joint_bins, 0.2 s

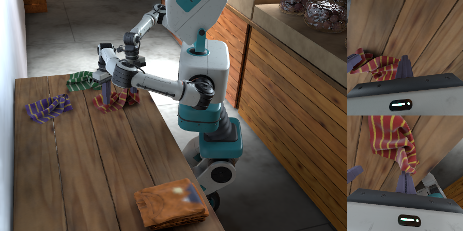R joints 115 40 -107 116 -66 74 -64, 369 -108 894, -7 15 -99, -71 -71 -5, 2. L joints 107 12 -102 82 -73 85 -143, 479 17 894, 2 1 -100, 52 86 2, 0. Torso joints 263. Base. Camera 107 1638 1864, 3 -85 -53, -100 -7 6

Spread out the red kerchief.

136 129 129 123 134 137 104 5 134 135 130 133 133 133 136 4 127 128 128 128
